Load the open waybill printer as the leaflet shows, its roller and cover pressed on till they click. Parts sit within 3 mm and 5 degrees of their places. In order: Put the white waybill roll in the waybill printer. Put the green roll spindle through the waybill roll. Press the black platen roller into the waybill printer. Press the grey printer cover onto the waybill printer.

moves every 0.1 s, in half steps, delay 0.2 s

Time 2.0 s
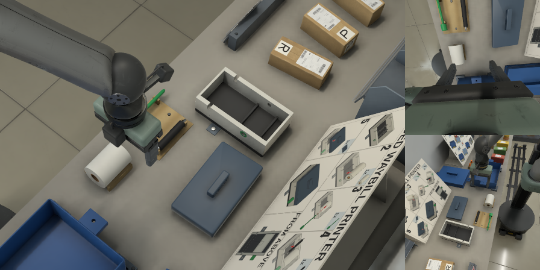C561 R480771393504600504578499438078e405660389

R458570527504500497500
R472554517
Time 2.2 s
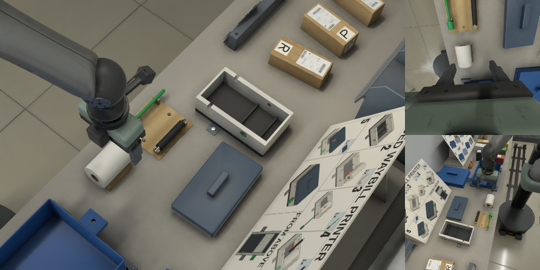C561 R475778396505600506578500438078e404659390

R485536508502500500500
R493516505
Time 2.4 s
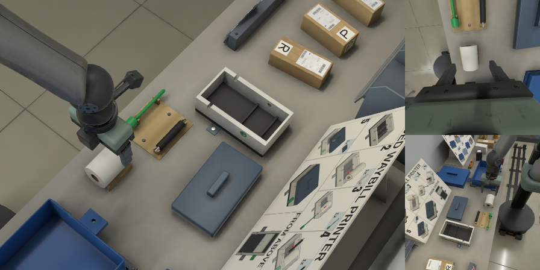C561 R469787400506600507578500438078e406660390

R498504502
hold
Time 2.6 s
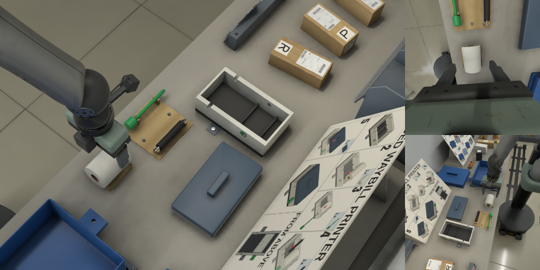C561 R468790401506599508578500438078e408661390

hold
R500522500500500500495
R500546500
